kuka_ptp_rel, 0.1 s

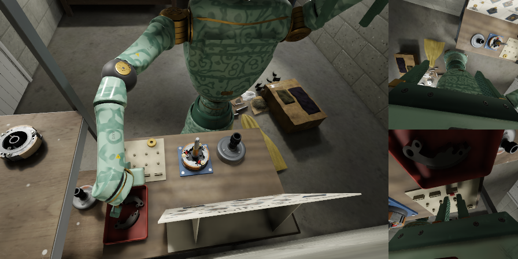R joints 103 38 -123 45 -107 123 -41, 523 -429 893, -47 0 -88, 1 -100 0, 17. L joints 161 28 -103 86 -93 140 -173, 374 139 1322, 3 -1 -100, 0 -100 1, 110. Torso joints 281. Base. Camera 781 -286 1527, -55 12 -83, 14 99 6

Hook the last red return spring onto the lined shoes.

R: PTP_REL {A1 -0.27, A2 0.03, A3 0.16, A4 0.07, A5 0.07, A6 -0.32, A7 0.27}
